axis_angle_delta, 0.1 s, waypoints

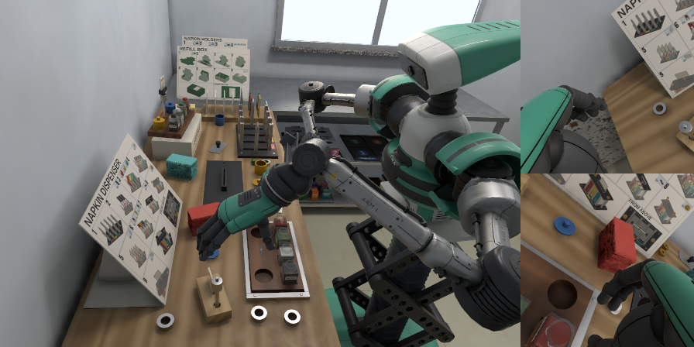R 436 -68 104, 1 0 -100, 100 -2 1, 35, tips 15 21 125, 24 71 126, 6 72 125, -10 40 66, -22 39 60. L 558 321 302, 0 -1 -100, -100 0 0, 96, tips 15 12 123, 21 -106 124, 4 -106 125, -13 -107 122, -28 -104 102. Base. Camera 587 791 751, -11 -84 -53, -99 8 7

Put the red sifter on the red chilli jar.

right position: 1.9 -11.7 -2.4; rotation: 0.01 0.43 0.90 0.5; gripper: 3.3; thumb: 0.0 0.1 0.0; middle: 0.0 0.0 0.0; ring: 0.0 0.0 0.1; little: 0.1 0.0 -0.1
left position: 0.1 0.0 0.0; rotation: 0.84 0.36 0.41 0.4
base: 0.0 0.0 0.0
